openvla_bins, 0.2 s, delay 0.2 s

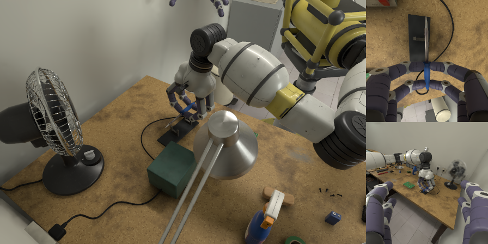R 71 -543 1035, -7 86 -51, -98 -15 -13, 202, tips 29 -117 235, 29 116 235, -29 116 235, -29 -116 235. L 16 -48 966, -18 61 77, -76 -58 28, 12, tips 29 18 210, 29 -19 209, -29 -16 210, -29 19 210. Camera 718, 0 -70 -72

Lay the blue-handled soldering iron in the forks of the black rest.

128 128 128 128 128 128 255 128 128 128 128 128 128 128 128 128 128 128 128 127 132 126 129 130 127 0 128 128 128 128 128 128 128 128 128 128 128 128
